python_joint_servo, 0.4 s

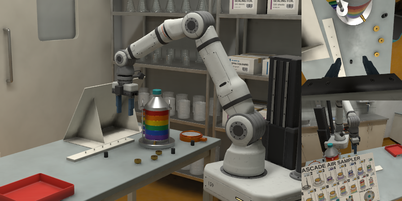R joints 67 25 94 1 61 95, 277 -501 180, 2 0 -100, -30 95 0, 59. Torso joints 430. Base. Camera 1144 1181 621, -50 -84 -20, -86 51 0
arm.servo_j([1.168, 0.430, 1.642, 0.017, 1.063, 1.663])
arm.gripper.move(0.059)
torso.move(0.430)
base.move(0.000, 0.000, 0.000)

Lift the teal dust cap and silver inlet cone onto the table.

arm.servo_j([1.305, 0.346, 1.557, 0.005, 1.238, 2.253])
